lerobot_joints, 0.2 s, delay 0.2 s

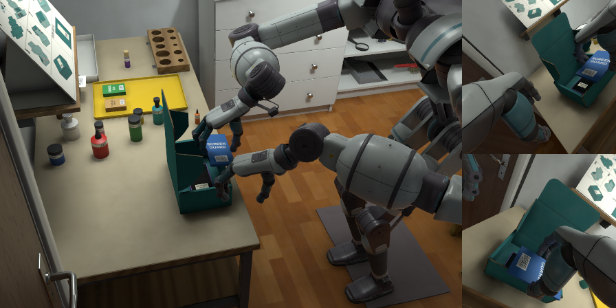R joints 89 25 -70 117 23 -99 75, 694 57 936, 13 -1 -99, 99 -3 13, 70, tips 22 8 154, 30 97 155, 6 98 154. L joints 90 74 -65 122 59 -53 34, 686 303 979, 13 -4 -99, -93 34 -14, 70, tips 22 -13 153, 29 -103 155, 6 -103 154. Torso joints 430. Base. Camera 980 1175 1913, -21 -72 -66, -96 26 2
{"right_j1.pos": 88.9, "right_j2.pos": 24.6, "right_j3.pos": -70.1, "right_j4.pos": 116.5, "right_j5.pos": 23.5, "right_j6.pos": -99.5, "right_j7.pos": 74.6, "right_grip.pos": 58, "right_thumb_x.pos": 21.5, "right_thumb_y.pos": 7.6, "right_thumb_z.pos": 153.6, "right_index_x.pos": 30.1, "right_index_y.pos": 97.2, "right_index_z.pos": 154.7, "right_middle_x.pos": 5.6, "right_middle_y.pos": 98.1, "right_middle_z.pos": 154.1, "left_j1.pos": 90.3, "left_j2.pos": 74.2, "left_j3.pos": -64.9, "left_j4.pos": 122.0, "left_j5.pos": 59.4, "left_j6.pos": -53.1, "left_j7.pos": 33.6, "left_grip.pos": 59, "left_thumb_x.pos": 21.6, "left_thumb_y.pos": -12.9, "left_thumb_z.pos": 153.0, "left_index_x.pos": 29.5, "left_index_y.pos": -102.8, "left_index_z.pos": 154.6, "left_middle_x.pos": 5.8, "left_middle_y.pos": -103.4, "left_middle_z.pos": 154.5, "t1.pos": 429.7, "forward.pos": 0.0, "left.pos": 0.0, "turn_left.pos": 0.0}

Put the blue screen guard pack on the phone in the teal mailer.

{"right_j1.pos": 89.5, "right_j2.pos": 23.3, "right_j3.pos": -69.4, "right_j4.pos": 110.5, "right_j5.pos": 25.2, "right_j6.pos": -95.2, "right_j7.pos": 72.2, "right_grip.pos": 46, "right_thumb_x.pos": 22.2, "right_thumb_y.pos": 19.3, "right_thumb_z.pos": 153.6, "right_index_x.pos": 29.9, "right_index_y.pos": 88.6, "right_index_z.pos": 153.9, "right_middle_x.pos": 5.7, "right_middle_y.pos": 94.6, "right_middle_z.pos": 153.5, "left_j1.pos": 90.2, "left_j2.pos": 74.3, "left_j3.pos": -64.9, "left_j4.pos": 122.1, "left_j5.pos": 59.4, "left_j6.pos": -53.0, "left_j7.pos": 33.7, "left_grip.pos": 58, "left_thumb_x.pos": 21.3, "left_thumb_y.pos": -13.2, "left_thumb_z.pos": 153.4, "left_index_x.pos": 29.5, "left_index_y.pos": -102.6, "left_index_z.pos": 154.7, "left_middle_x.pos": 5.8, "left_middle_y.pos": -103.1, "left_middle_z.pos": 154.7, "t1.pos": 429.8, "forward.pos": -0.1, "left.pos": 0.1, "turn_left.pos": 0.0}
